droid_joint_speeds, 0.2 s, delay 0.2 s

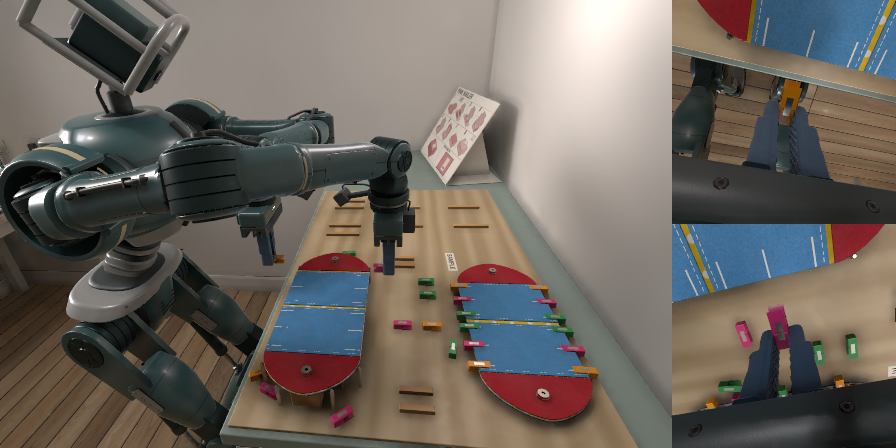R joints 105 19 -110 75 -72 80 52, 539 -88 102, 0 0 -100, 1 100 0, 11. L joints 90 1 -84 106 -88 96 -75, 304 -77 110, 0 0 -100, 0 -100 0, 11. Torso joints 329. Base. Camera 547 -679 494, -15 88 -45, 99 14 -7

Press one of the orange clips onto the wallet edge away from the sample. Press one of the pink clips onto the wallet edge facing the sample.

[-0.18, 0.03, -0.08, 0.07, -0.14, -0.20, 0.05, 1.00, -0.22, 0.27, -0.26, 0.25, -0.28, -0.19, -0.07, 1.00, 0.001, 0.000, 0.000, 0.00]
